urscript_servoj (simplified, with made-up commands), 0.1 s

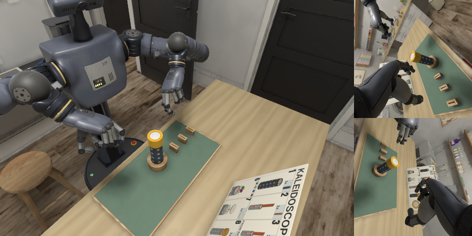R joints 129 64 -103 112 101 -64 -14, 511 -242 282, 32 -20 -93, 53 85 0, 31, tips 15 16 107, 16 79 108, 7 44 74, -10 40 66, -21 39 59. L joints 79 39 -53 117 81 -81 -13, 488 76 223, 37 7 -93, -18 98 0, 70, tips 15 -4 125, 24 -89 125, 6 -90 125, -10 -40 66, -22 -40 59. Torso joints 644. Camera 869 -360 730, -47 54 -70, 75 66 1
right: servoj([2.2528, 1.1225, -1.7913, 1.9631, 1.7638, -1.1225, -0.2516])
right: rq_move(174)
right: set_thumb([0.015, 0.016, 0.107])
right: set_index([0.016, 0.079, 0.108])
right: set_middle([0.007, 0.044, 0.074])
right: set_ring([-0.010, 0.040, 0.066])
right: set_little([-0.021, 0.039, 0.059])
left: servoj([1.3874, 0.6891, -0.9187, 2.0500, 1.4133, -1.4202, -0.2338])
left: rq_move(69)
left: set_thumb([0.015, -0.004, 0.125])
left: set_index([0.024, -0.089, 0.125])
left: set_middle([0.006, -0.090, 0.125])
left: set_ring([-0.010, -0.040, 0.066])
left: set_little([-0.022, -0.040, 0.059])
set_torso([0.644])

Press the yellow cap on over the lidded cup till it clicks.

halt
